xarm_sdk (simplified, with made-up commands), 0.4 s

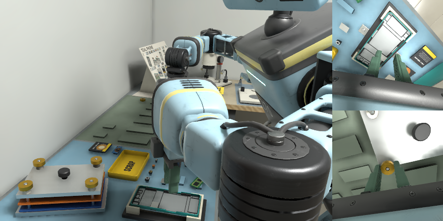R 383 -287 848, 0 0 -100, -98 21 0, 27. L 395 200 850, -1 0 -100, -29 96 0, 27. Base. Camera 409 729 1221, 1 -94 -35, -100 -2 3
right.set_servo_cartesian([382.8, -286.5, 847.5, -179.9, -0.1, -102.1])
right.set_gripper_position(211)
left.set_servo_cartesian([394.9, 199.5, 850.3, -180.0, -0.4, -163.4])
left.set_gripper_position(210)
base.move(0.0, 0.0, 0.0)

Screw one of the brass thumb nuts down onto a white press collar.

right.set_servo_cartesian([382.8, -286.5, 847.0, -179.9, -0.1, -101.2])
right.set_gripper_position(296)
